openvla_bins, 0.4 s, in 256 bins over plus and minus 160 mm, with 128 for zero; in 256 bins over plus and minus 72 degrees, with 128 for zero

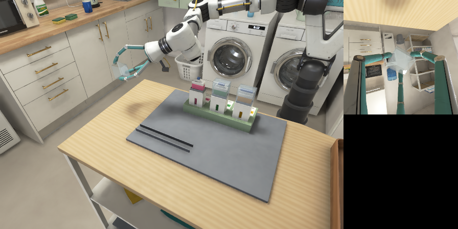R -209 -182 876, -85 36 38, -39 5 -92, 64, tips 0 -37 198, 34 19 199, -34 20 199. Base. Camera 601, -3 -77 -64

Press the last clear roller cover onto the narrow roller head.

141 102 97 166 88 129 72 128 128 128 128 128 128 128 128 128 128 128 128
